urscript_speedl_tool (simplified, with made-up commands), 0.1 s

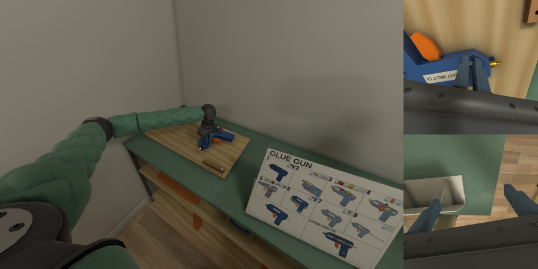R 722 312 273, 0 100 0, 94 0 -34, 110. L 30 624 663, 0 100 0, -81 0 -58, 8. Base. Head 20 40. Camera 1479, 0 65 76, 100 0 0

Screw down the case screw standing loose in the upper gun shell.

right: speedl(in_tool([0.000, 0.000, 0.000, 0.00, 0.00, 0.00]), a=5)
right: rq_move(0)
left: speedl(in_tool([0.000, 0.000, 0.000, -0.01, 0.00, 2.08]), a=5)
left: rq_move(241)
set_base([0.000, 0.000, 0.00])
set_head([0.00, 0.00])
